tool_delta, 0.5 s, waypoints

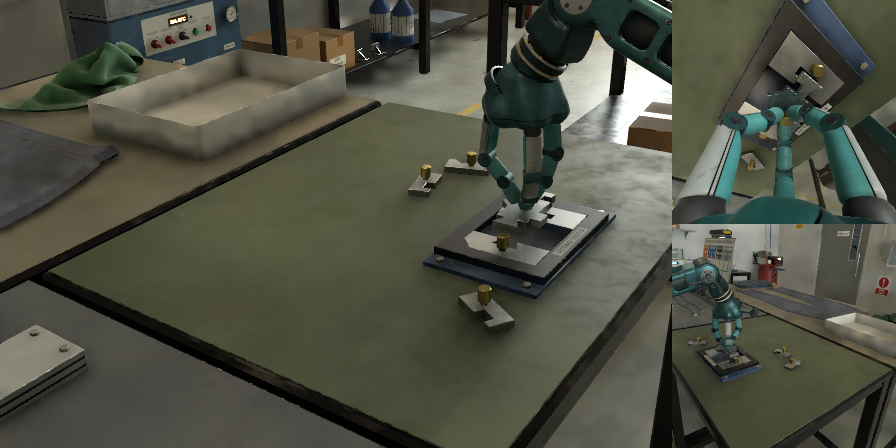R 203 413 888, 3 100 -3, 87 -4 -50, 6, tips 0 -10 151, 11 6 152, -10 6 153. Base. Camera 1336, -2 44 90, 100 5 0

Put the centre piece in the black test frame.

R501500531499500499534t500528480i459480461m542480460 B500500500
